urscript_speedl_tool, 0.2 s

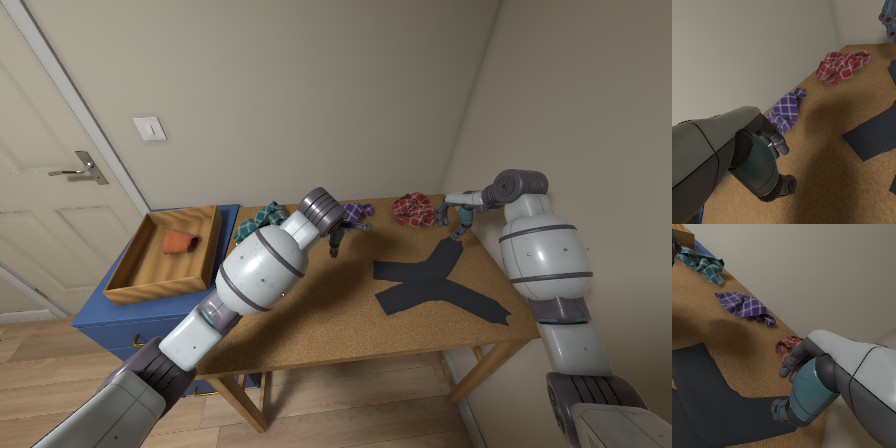R 369 549 607, -1 100 0, -38 -1 92, 40, tips 21 28 153, 30 88 154, 6 90 154. L -4 556 536, -1 100 1, -6 1 -100, 39, tips 22 -29 153, 30 -87 155, 6 -90 154. Base. Head -6 41. Camera 1505, 0 66 75, 100 0 0

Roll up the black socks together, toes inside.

speedl(in_tool([-0.107, 0.050, 0.061, -0.02, 0.03, 0.30]), a=5) # right
rq_move(177) # right
set_thumb([0.000, 0.007, 0.004]) # right
set_index([0.000, -0.007, -0.001]) # right
set_middle([0.000, -0.012, -0.002]) # right
speedl(in_tool([0.169, -0.029, 0.048, 0.01, -0.03, -0.03]), a=5) # left
rq_move(182) # left
set_thumb([0.001, -0.031, -0.005]) # left
set_index([0.000, 0.024, -0.005]) # left
set_middle([0.000, 0.007, 0.000]) # left
set_base([0.000, 0.000, 0.00])
set_head([0.00, 0.00])
